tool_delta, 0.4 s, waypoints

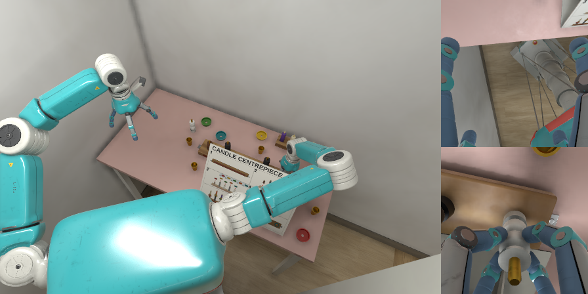R 305 1081 558, 0 100 0, 52 0 -86, 24, tips 0 -19 123, 19 0 122, 0 19 123, -19 0 123. L -295 692 553, 0 100 0, 97 0 24, 126, tips 0 73 123, 73 0 123, 0 -73 123, -73 0 123. Base. Camera 1177, 0 84 54, 100 0 0

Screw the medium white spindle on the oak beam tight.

R500501500500501485507t500496500i504500500m500504500r496500500 L500500500 B500500500
